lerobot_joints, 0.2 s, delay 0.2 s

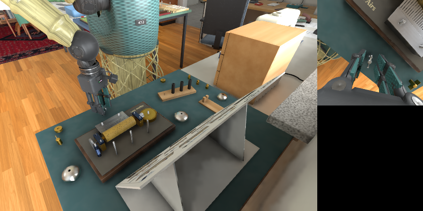R joints 143 47 13 132 -81 -46 17, 531 -323 46, -1 0 -100, 64 -77 0, 34. Torso joints 575. Base. Camera 1069 -358 470, -67 35 -65, 47 88 -1
{"j1.pos": 143.2, "j2.pos": 47.0, "j3.pos": 13.2, "j4.pos": 131.8, "j5.pos": -81.0, "j6.pos": -45.8, "j7.pos": 17.4, "grip.pos": 30, "t1.pos": 574.7, "forward.pos": 0.0, "left.pos": 0.0, "turn_left.pos": 0.0}

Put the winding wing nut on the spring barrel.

{"j1.pos": 142.0, "j2.pos": 47.0, "j3.pos": 13.4, "j4.pos": 131.7, "j5.pos": -82.2, "j6.pos": -45.4, "j7.pos": 18.5, "grip.pos": 30, "t1.pos": 574.8, "forward.pos": -0.1, "left.pos": 0.0, "turn_left.pos": 0.0}
